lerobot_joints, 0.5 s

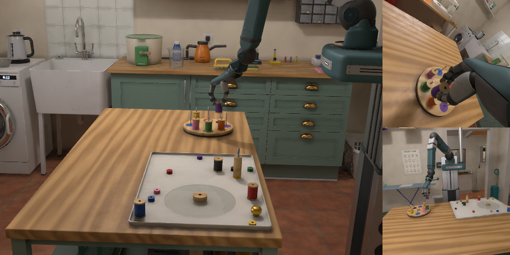R joints 32 54 114 -26 0, 508 -260 1013, 1 0 -100, 85 -53 0, 23, tips 15 27 124, 24 63 126, 7 67 125. Torso joints 911. Base. Camera 399 1516 1469, 12 -94 -31, -99 -13 2
{"j1.pos": 31.8, "j2.pos": 54.5, "j3.pos": 114.3, "j4.pos": -26.0, "j5.pos": 0.3, "grip.pos": 24, "thumb_x.pos": 14.9, "thumb_y.pos": 26.8, "thumb_z.pos": 124.1, "index_x.pos": 24.3, "index_y.pos": 63.3, "index_z.pos": 125.6, "middle_x.pos": 6.7, "middle_y.pos": 66.8, "middle_z.pos": 124.9, "t1.pos": 911.1, "forward.pos": 0.0, "left.pos": 0.0, "turn_left.pos": 0.0}

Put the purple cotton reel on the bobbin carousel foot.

{"j1.pos": 41.5, "j2.pos": 57.8, "j3.pos": 108.0, "j4.pos": -22.9, "j5.pos": 0.1, "grip.pos": 9, "thumb_x.pos": 16.9, "thumb_y.pos": 37.8, "thumb_z.pos": 122.1, "index_x.pos": 23.3, "index_y.pos": 57.9, "index_z.pos": 124.4, "middle_x.pos": 6.4, "middle_y.pos": 61.3, "middle_z.pos": 123.0, "t1.pos": 911.1, "forward.pos": 0.1, "left.pos": 0.0, "turn_left.pos": 0.0}
